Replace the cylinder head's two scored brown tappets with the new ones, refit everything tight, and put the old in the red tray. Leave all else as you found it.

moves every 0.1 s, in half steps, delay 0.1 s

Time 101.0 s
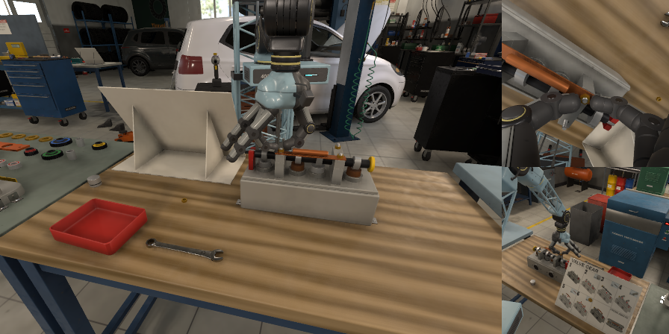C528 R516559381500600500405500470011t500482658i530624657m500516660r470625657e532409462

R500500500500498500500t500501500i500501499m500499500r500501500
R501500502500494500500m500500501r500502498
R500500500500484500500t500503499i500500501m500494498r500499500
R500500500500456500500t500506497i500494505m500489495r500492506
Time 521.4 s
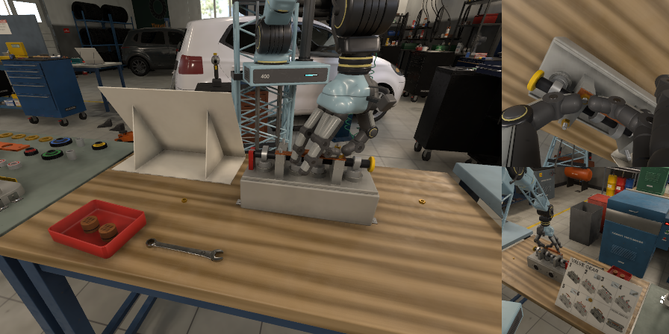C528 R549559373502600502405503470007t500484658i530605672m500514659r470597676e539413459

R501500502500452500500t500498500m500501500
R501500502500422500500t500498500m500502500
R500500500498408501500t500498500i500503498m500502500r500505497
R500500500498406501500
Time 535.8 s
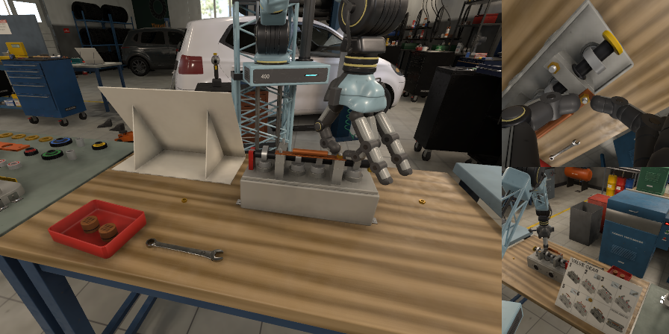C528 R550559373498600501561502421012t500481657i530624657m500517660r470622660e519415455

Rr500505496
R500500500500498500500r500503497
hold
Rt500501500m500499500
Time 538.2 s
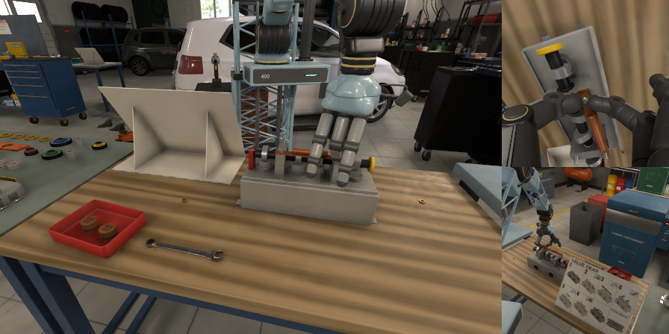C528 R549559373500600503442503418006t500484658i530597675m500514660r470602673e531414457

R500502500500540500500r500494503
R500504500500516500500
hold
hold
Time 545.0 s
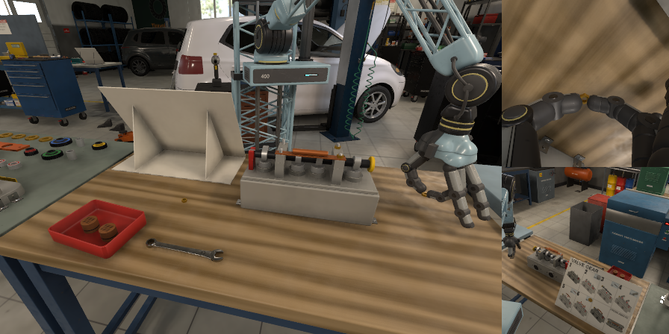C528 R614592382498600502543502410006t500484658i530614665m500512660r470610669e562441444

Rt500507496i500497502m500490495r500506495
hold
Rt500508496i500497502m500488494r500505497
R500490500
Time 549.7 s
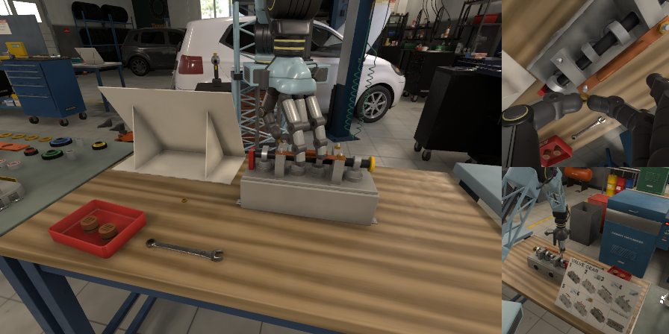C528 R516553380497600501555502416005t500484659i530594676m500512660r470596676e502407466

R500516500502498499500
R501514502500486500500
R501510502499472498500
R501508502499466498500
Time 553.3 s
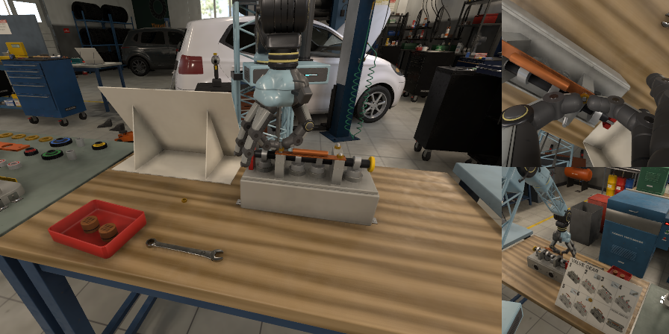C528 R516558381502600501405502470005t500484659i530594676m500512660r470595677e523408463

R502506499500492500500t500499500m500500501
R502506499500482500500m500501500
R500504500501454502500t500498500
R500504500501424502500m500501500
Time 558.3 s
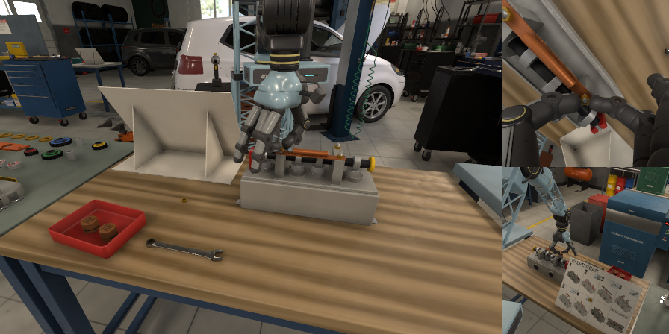C528 R516559381501600502423502436010t500482658i530595676m500515659r470600674e520408462

R501500502498406501500i500513493r500512493
R501500502498406501500i500517491r500516490
R501500502500406500500i500517490r500515490e456504501
R500500500500406500500i500515489r500513490
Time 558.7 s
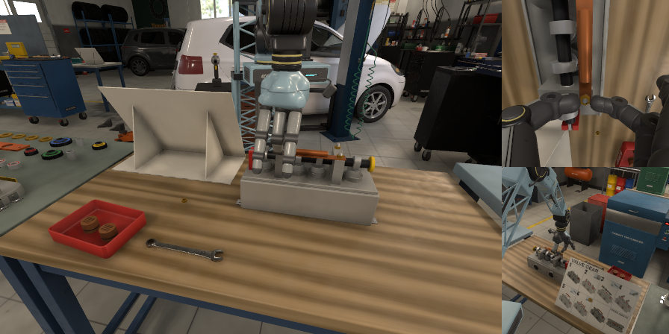C528 R517559381500600502481502402012t500481657i530609669m500516659r470612667e513408463

R497500500500406500500i500513490r500510492
R500500500500406500500r500507494
R500498500500406500500i500505496
R500500500498412501500
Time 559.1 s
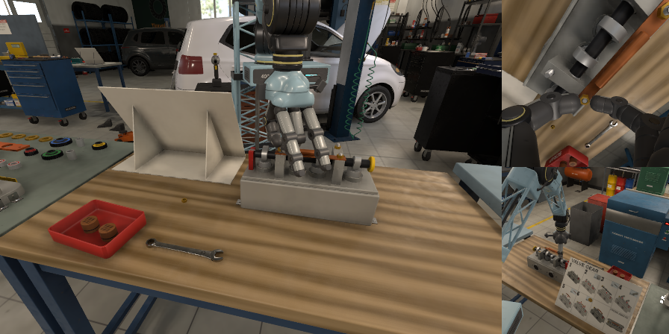C528 R517559381499600502547502412012t500481658i530623658m500516659r470623658e504410463

R498500501498444501500r500501499
R500500500500478500500
hold
R500500500
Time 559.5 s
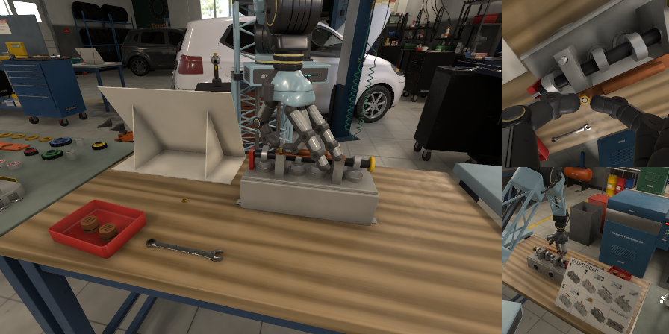C528 R516559381498600501574502433012t500481658i530624657m500516659r470624657e499410463

Rt500502500m500499500
R501500502500502500500t500501500
R500500500t500503499i500498501m500495498r500498502
R500500500500502500500t500501501i500501499m500500501r500501500
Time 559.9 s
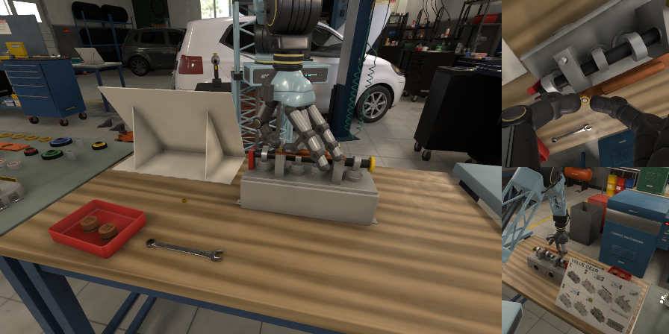C528 R517559381498600501573502432010t500482657i530624657m500516659r470624657e499410463

R500500500500502500500t500500501i500501499
R500500500500506500500t500504498i500498502m500494497r500498502
R500500500500514500500t500505497i500494505m500492496r500495505
R500500500500544500500t500503499i500493506m500496499r500495505
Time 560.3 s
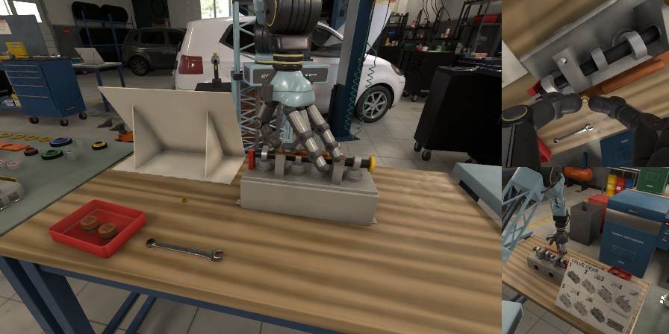C528 R516559381498600501571502429006t500484657i530623658m500513659r470623658e499410463

R500500500500576500500i500493506m500496499e527496498
R500500500502592499500i500493505m500495498r500497503
R500500500502596499500t500504498i500494505m500494497r500497503
R500502500500596500500t500505498i500494504m500493497r500497502
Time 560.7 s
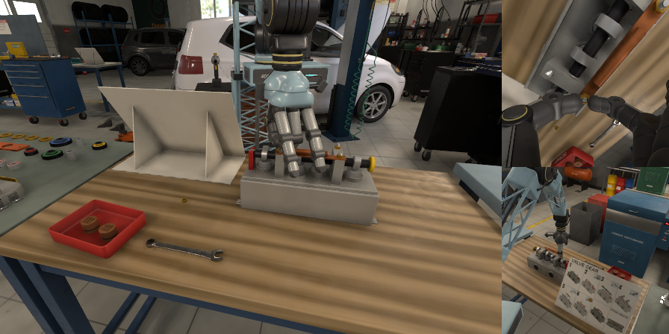C528 R516559381499600502526502403006t500484658i530614666m500513659r470618663e504410463

R500502500500594500500i500495503r500496503
R500502500500594500500t500506497i500497502m500492496r500496503
R500502500502594499500i500494504m500491496r500498501
R500502500500594500500i500493504m500492496r500498501
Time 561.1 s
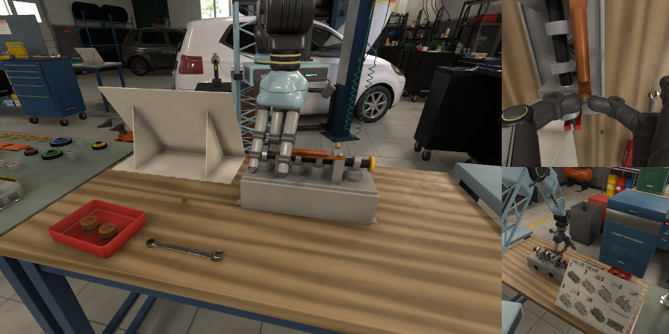C528 R516559381501600502459502409006t500484658i530609669m500513659r470611668e512408463

R500502500500594500500i500494503
R500502500500596500500t500505497i500496502r500501499
R500502500502588499500i500495502m500493497e533500498
R502502499501556502500i500495503
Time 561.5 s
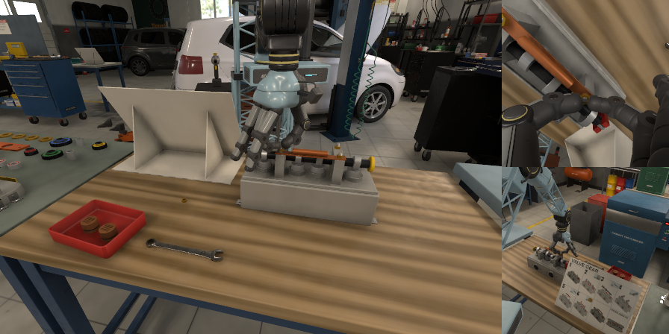C528 R516559381502600501411502455006t500484658i530602673m500513659r470603673e521408463

R502502499501522502500i500495502
hold
Ri500498501
Rt500503498i500499500m500495498r500504497
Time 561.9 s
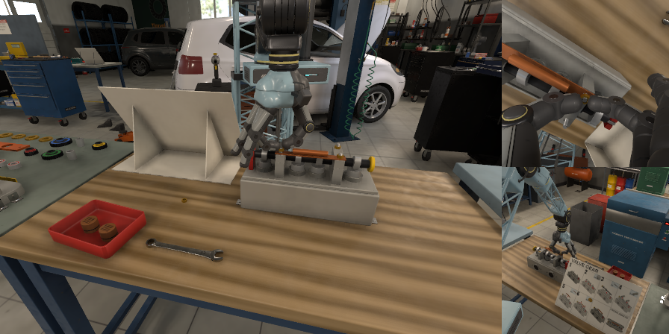C528 R516559381502600501404502472006t500484658i530596676m500513659r470602674e524408462

Rt500501499i500501500m500498499r500502499
R502502499500496500500t500499500i500501500m500501500r500501500
R502502499500490500500
R500502500500480500500t500498500m500501500
R500500500500452500500m500502500r500499500
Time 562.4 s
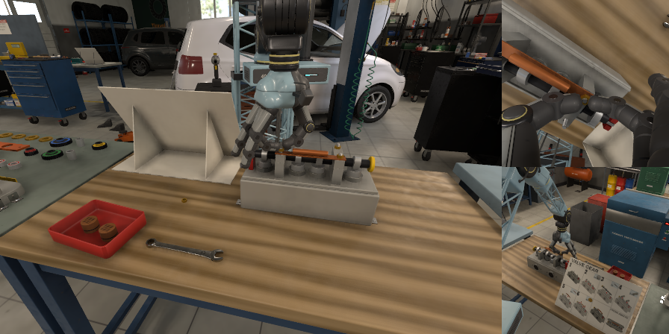C528 R516559381502600501405502468007t500483658i530597676m500514659r470602674e524408462

R500500500500424500500t500498500i500505497m500502500r500504498
R500500500500408500500t500498500m500502500r500505497
R498500501500406500500i500513492r500511493
R501500502500406500500i500516490m500501501r500512491e454502502
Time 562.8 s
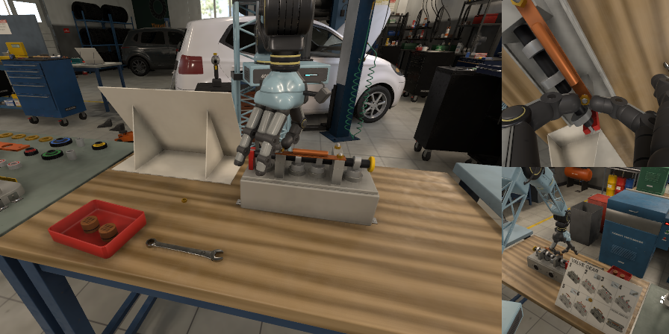C528 R516559381501600502435502424012t500481658i530601673m500516659r470606671e518408462

R501500502500406500500i500518488r500514489
R500500500500406500500i500513491r500509493
R500500500500406500500i500509493r500508493
R500500500500406500500
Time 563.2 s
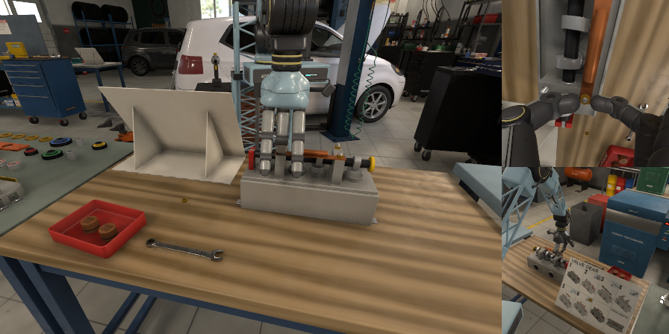C528 R517559381499600503497503400013t500481658i530621660m500517660r470621660e510409462

R500500500499406498500i500502498r500502498
R500498500499406498500
R500498500498412501500i500501499r500503497
R500500500498444501500i500503497r500505496
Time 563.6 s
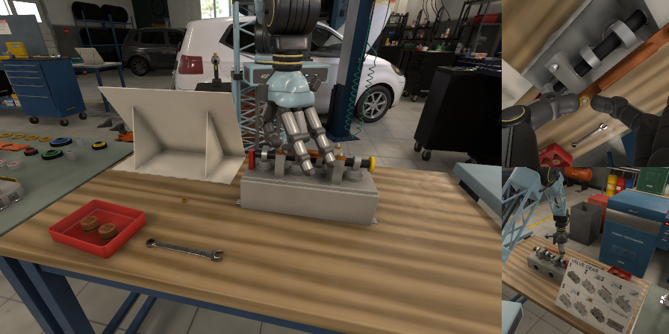C528 R517559381499600502554502416013t500481658i530622659m500517660r470620661e501410463

R500500500500478500500
hold
R500500500
hold
hold
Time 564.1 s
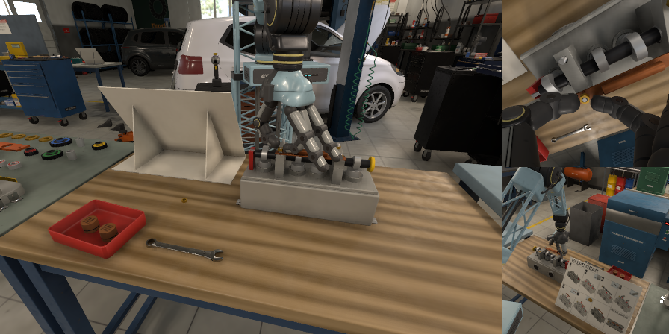C528 R517559381498600501573502432013t500481658i530622659m500517660r470623659e499411463

R498500501500502500500t500503500i500503498m500496500r500502498
Rt500501500i500502498m500497499
Rt500506497i500499501m500491495r500499501
R500500500500502500500t500502500i500501499m500498500r500502498
R500500500500506500500t500501499i500500499m500497499r500502498
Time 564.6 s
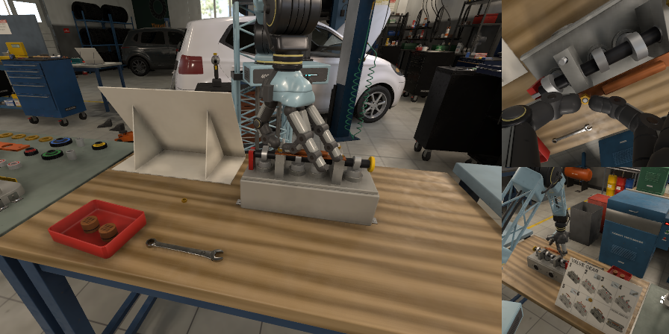C528 R516559381498600501573502432007t500483657i530624658m500514659r470622659e499411463

R500500500500516500500t500501499i500498502m500496498r500499500
R500500500500544500500t500503499i500498502m500494498r500498502
R500500500500574500500i500498502m500493497r500497502e527496498
R500500500502592499500t500504499i500497503r500498501
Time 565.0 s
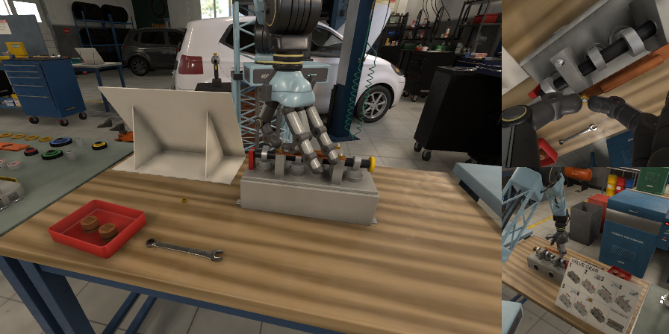C528 R516559381498600501562502422006t500483657i530620661m500513659r470618663e501410463

R500502500502596499500t500505498i500496503m500492496r500498501
R500502500500596500500i500495504m500491496r500499500
R500502500500594500500t500506497i500496503m500490495r500501500
R500502500500594500500i500497502r500501499
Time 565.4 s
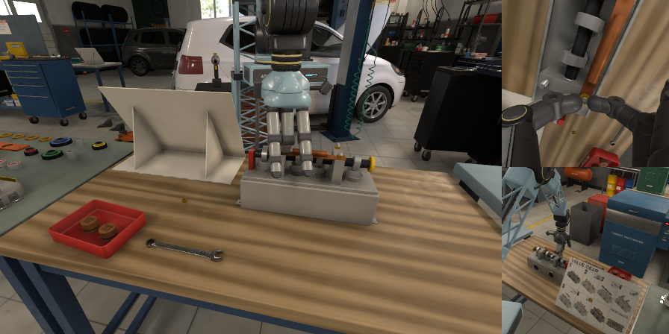C528 R516559381500600502500502400006t500484657i530614666m500513659r470610669e508409462

R500502500500594500500i500496502r500500499
R501502502500594500500t500505497i500496502m500491496r500496502
R501502502502594499500i500494504m500492496r500493504
R501502502502596499500t500505498i500492505r500492505e536500498
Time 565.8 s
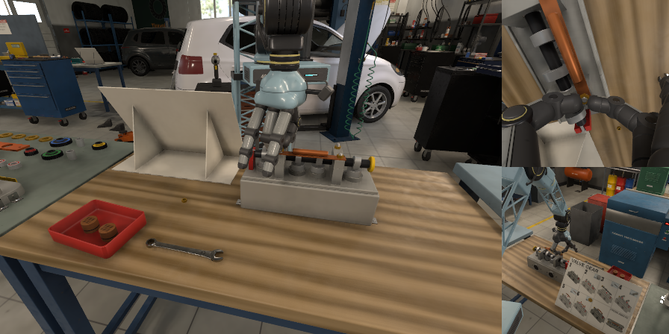C528 R516559381501600502437502422006t500484657i530609669m500513659r470608669e516408463

R501502502501588502500m500493497r500492504
R503502500501556502500t500504498i500497502r500494503
R502502499500522500500i500498501r500496502
Ri500499500r500496502
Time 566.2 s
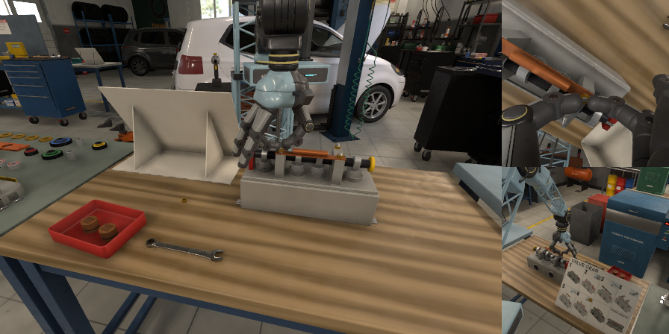C528 R516559381502600501405502470006t500484658i530602674m500513660r470599674e523408462

Ri500500499
Rt500503499i500500499m500495498
Rt500501499i500501500m500498499r500501499
R502502499500496500500t500499500i500500501m500501500r500502499
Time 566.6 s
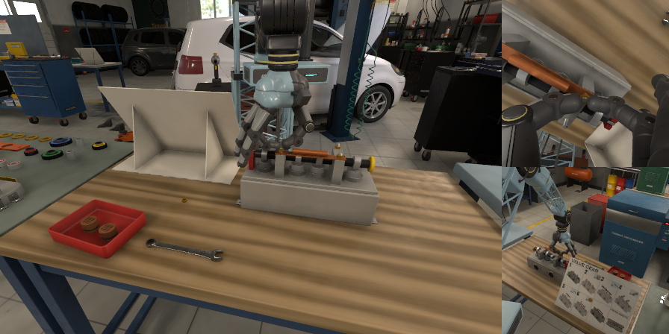C528 R516559381502600501404502472006t500484658i530601674m500513660r470596676e523408463

R502502499500490500500
R502502499500480500500t500498500m500501500
R501502502500452500500t500498500m500502500
R500500500498424501500t500498500m500502500
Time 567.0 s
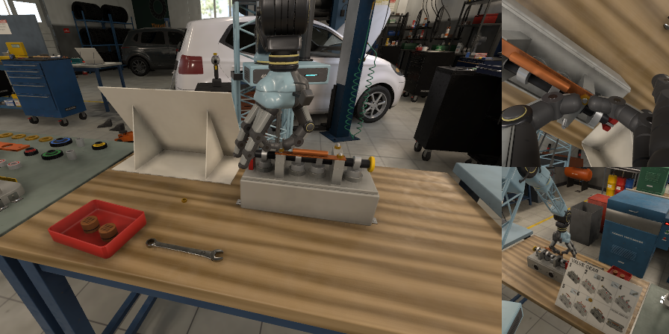C528 R516559381502600501405503468007t500483658i530601674m500514659r470598675e523408462

R500500500498408501500m500502500
R500500500500406500500
R500500500500406500500i500511493r500513493
R500500500500406500500i500512492r500517490e455504499
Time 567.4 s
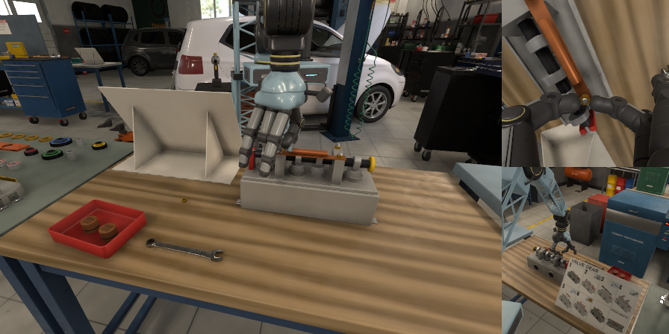C528 R516559381501600502442502419012t500481658i530601674m500516659r470598675e516408462

R501500502500406500500i500512492r500519487
R501500502500406500500i500512491m500501501r500513490
R500500500498406501500i500512490r500510492
R500498500498406501500i500509492r500506495
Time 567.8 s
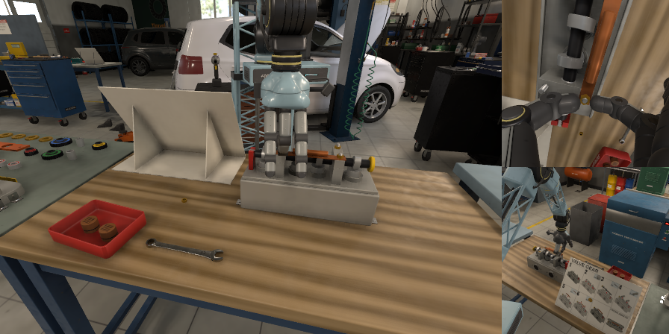C528 R516559381500600502497502400012t500481657i530613666m500516659r470616664e507409462

R500498500500406500500r500504497
R500500500500412500500i500503498
R500500500500444500500
R498500501500478500500
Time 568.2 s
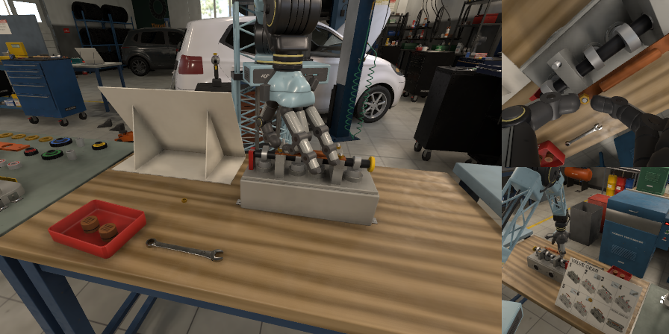C528 R516559381498600502561502420013t500481657i530624658m500517660r470625657e500410463

R500500500
hold
Rt500502501m500498500
Rt500501501m500499500
R500500500500502500500t500503498i500499501m500494497r500499501
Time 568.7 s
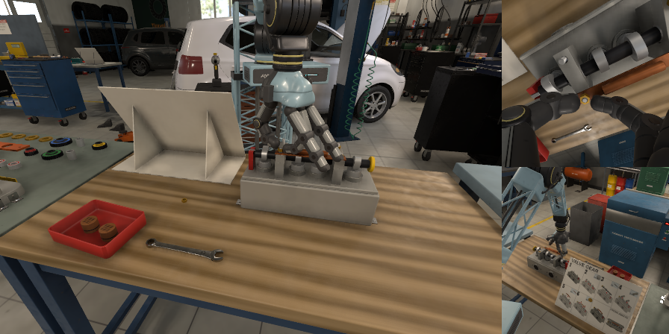C528 R516559381498600501573502432013t500481658i530625657m500517660r470625657e499411463

Rt500501500i500500499m500498500r500500499
R500500500500502500500t500501499i500499500m500498499
R500500500500506500500t500502499i500498501m500497499r500499501
R500500500500516500500t500503499i500499500r500499500
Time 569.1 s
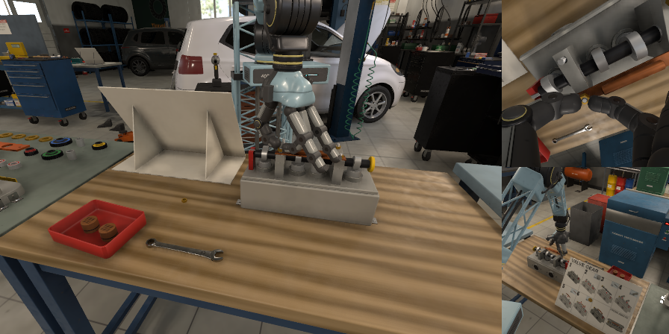C528 R516559381498600501572502431007t500483657i530620661m500513659r470621660e499411463

R500500500500544500500i500501499r500499500
R500500500500574500500i500502498m500496498r500498501e526496499
R500500500500592500500t500503499i500502499m500495498r500494505
R500500500502596499500t500504498i500501499m500494497
